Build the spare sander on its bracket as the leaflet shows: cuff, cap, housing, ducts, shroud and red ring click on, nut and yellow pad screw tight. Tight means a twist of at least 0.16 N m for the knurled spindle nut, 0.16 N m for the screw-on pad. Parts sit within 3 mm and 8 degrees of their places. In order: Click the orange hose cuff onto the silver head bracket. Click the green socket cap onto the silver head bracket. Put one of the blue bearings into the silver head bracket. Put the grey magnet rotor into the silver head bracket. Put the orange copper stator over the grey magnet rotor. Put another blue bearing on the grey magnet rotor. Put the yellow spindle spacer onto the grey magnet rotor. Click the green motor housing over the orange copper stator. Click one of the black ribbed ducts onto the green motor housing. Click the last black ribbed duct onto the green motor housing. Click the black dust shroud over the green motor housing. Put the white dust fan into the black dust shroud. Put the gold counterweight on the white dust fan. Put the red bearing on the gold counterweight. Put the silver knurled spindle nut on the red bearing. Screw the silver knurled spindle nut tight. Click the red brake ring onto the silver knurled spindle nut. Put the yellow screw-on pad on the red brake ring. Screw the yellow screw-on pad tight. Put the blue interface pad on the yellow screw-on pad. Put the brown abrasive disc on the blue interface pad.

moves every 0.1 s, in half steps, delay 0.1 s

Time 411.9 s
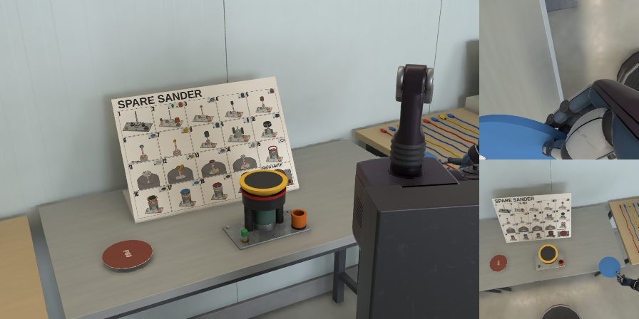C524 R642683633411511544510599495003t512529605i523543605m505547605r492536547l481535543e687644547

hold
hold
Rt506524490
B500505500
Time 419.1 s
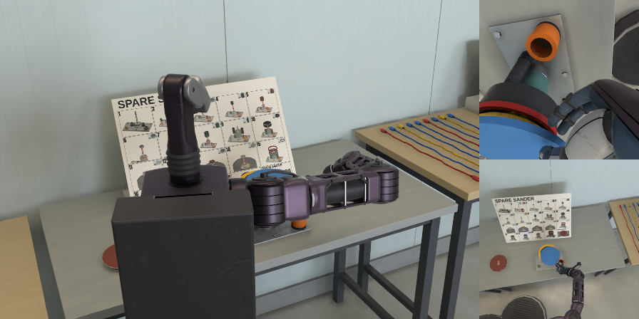C524 R535691623409500542490597479020t513523604i520556605m505556605r492534555l482533550e577649544

R501482482525500478500
R487480488525500478500
R481484495519500483500
R476492506511500491500
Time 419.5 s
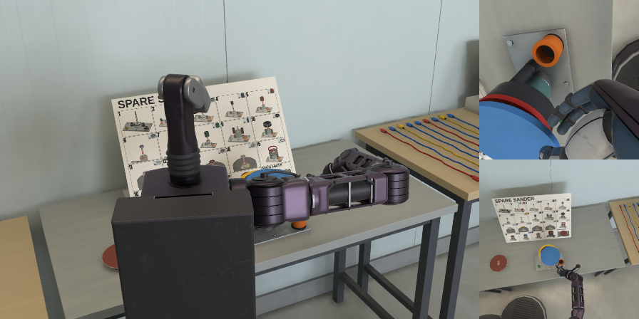C524 R535688620410506543503600494020t513523604i520556605m505556605r492534555l482533550e581646537

R473496513
R472500517
R475500516
R483500510
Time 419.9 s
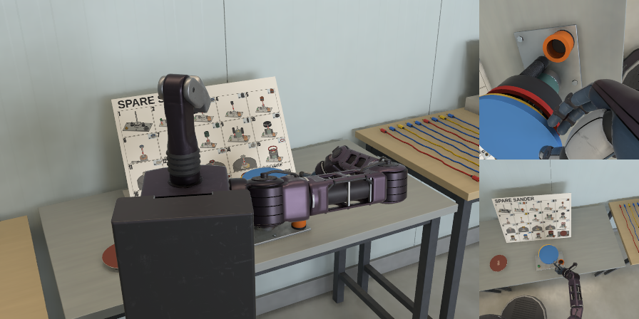C524 R530688623410507543506600497020t513523604i520556605m505556605r492534555l482533550e580646538

R488498505
hold
hold
hold
R506486502498500493500
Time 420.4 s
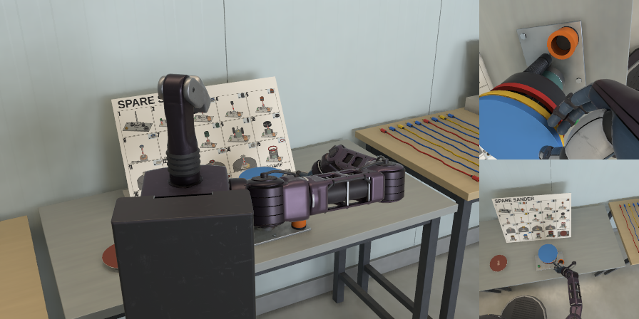C524 R529687624410507543506600497020t513523604i520556605m505556605r492534555l482533550e579647540

R511472507494500486500
R510454517491500479500
R497448526488500476500
R472458534491500481500e477474546
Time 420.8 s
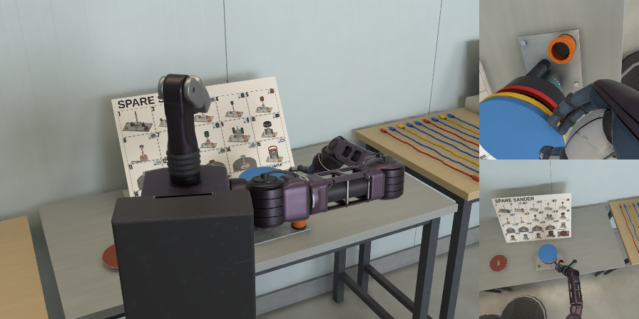C524 R531683625411515543514599494020t513523604i520556605m505556605r492534555l482533550e579644542

R448474540493500488500
R427490540
R419498540
R417502537
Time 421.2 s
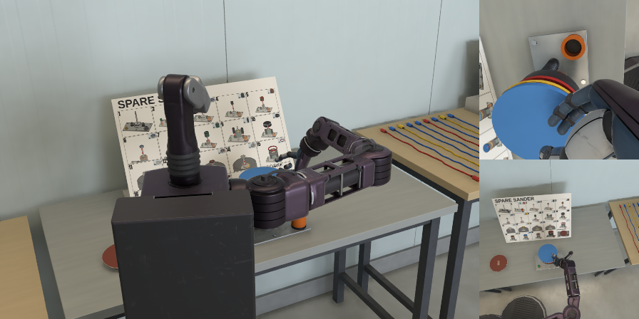C524 R522678633413526541523597488020t513523604i520556605m505556605r492534555l482533550e573641552

R425504531
R451512520
R479518507
R496518499
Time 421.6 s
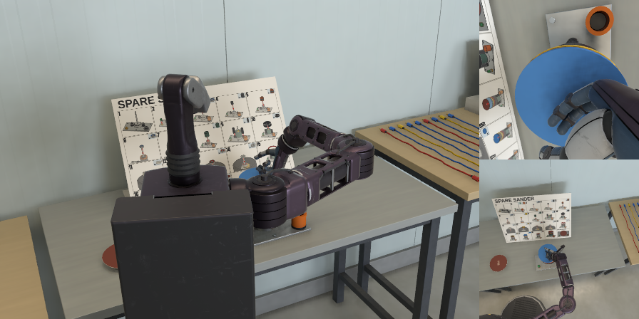C524 R509678639413526541523597488020t513523604i520556605m505556605r492534555l482533550e565641561

R499510498
R499508498
hold
Rm500504501
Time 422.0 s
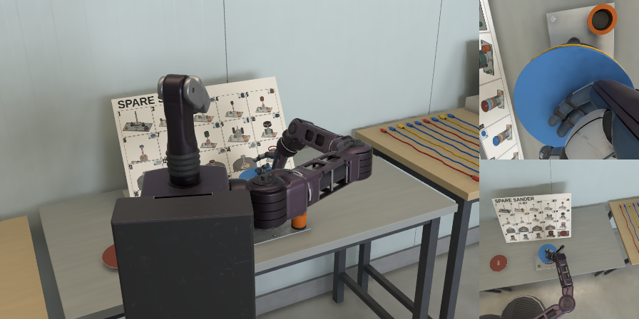C524 R508681640413526542523597489018t513523604i520556605m505552604r492534555l482533550e565642561

R497506497500500500500m501505501
Rm501506501
Rm501507501
R492492498
R485470494501498498500m500508501
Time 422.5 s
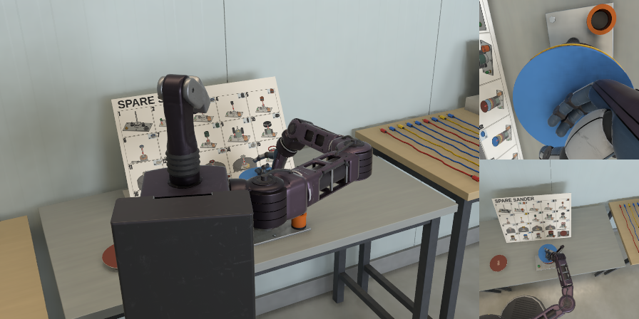C524 R508681640413526542524596489019t513523604i520556605m506553605r492534555l482533550e565642561

R461460483500490494500
R428472468500480485500m499499500e481474517
R400490456499474481500m500496500e467472530
R390498453500472479500
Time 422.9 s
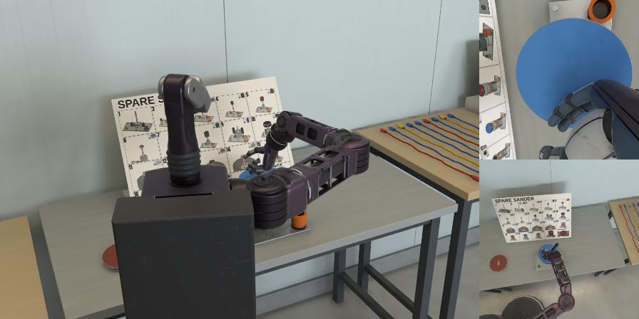C524 R498676635412532534531595490022t513523604i520556605m505559606r492534555l482533550e563639563

R390502453498472479500
R394506454498472479500
R398518455497474481500
R402532456499476481500
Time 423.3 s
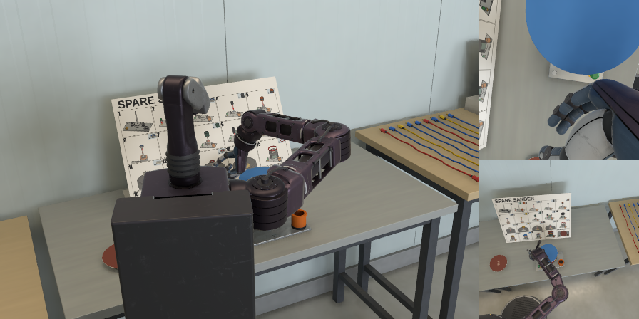C524 R479677627412544518544590496020t513523604i520556605m506556606r492534555l482533550e553634571

R408548458498476483500
R413560462498478483500e428508534
R416572465498478483500
R418576465500480485500
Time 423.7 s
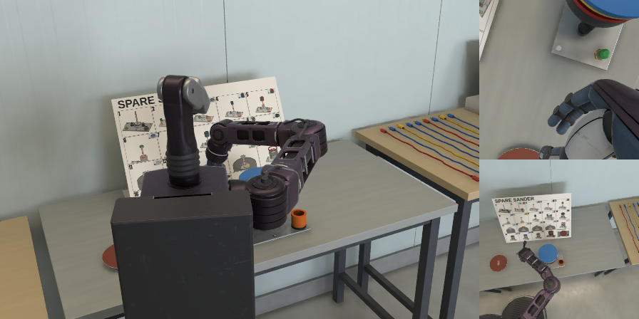C524 R459688618417556502556583504020t513523604i520556605m506556606r492534555l482533550e539635579

R421578464500480485500
R421582464498480485500
R421580464498480485500
R422578466500482485500
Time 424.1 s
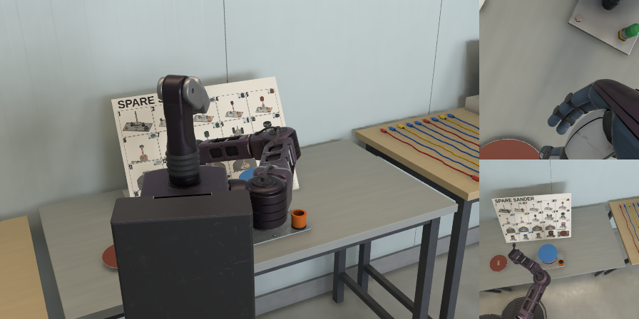C524 R444704611424564490563577511020t513523604i520556605m506556606r492534555l482533550e522641584

R432566469502484486500
R449550476501488490500e428522499
R469530485500492494500
hold
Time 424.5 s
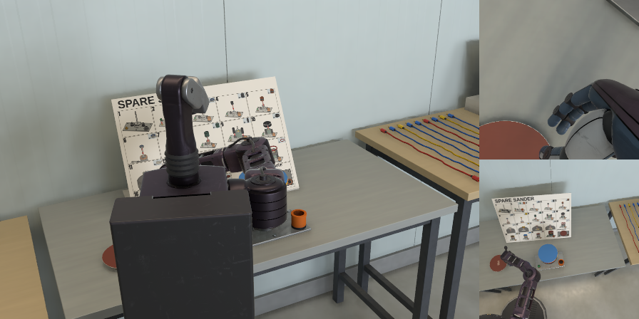C524 R432717606431570482568571518020t513523604i520556605m506556606r492534555l482533550e506648584

hold
hold
hold
R497508497501500496500
